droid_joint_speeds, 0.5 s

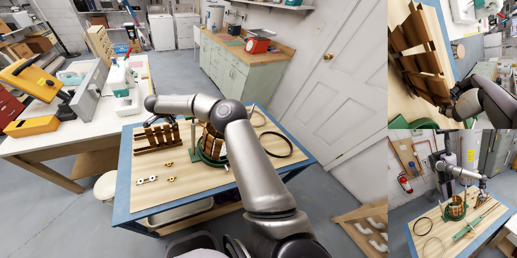R joints 109 8 56 64 -93 -73 44, 612 -57 1020, -22 -45 -86, 97 0 -24, 6, tips 12 19 105, 17 37 99, 5 38 97, -8 34 56. Torso joints 827. Base. Head -16 47. Camera 128 -23 1500, 65 -18 -73, -27 -96 0

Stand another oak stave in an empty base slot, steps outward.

[0.16, 0.11, 0.12, 0.12, 0.00, -0.06, -0.21, 1.00, -0.001, -0.010, 0.002, 0.000, 0.000, 0.000, -0.001, 0.005, 0.006, 0.000, 0.000, 0.000, -0.002, 0.000, 0.000, 0.000, 0.00, 0.00]
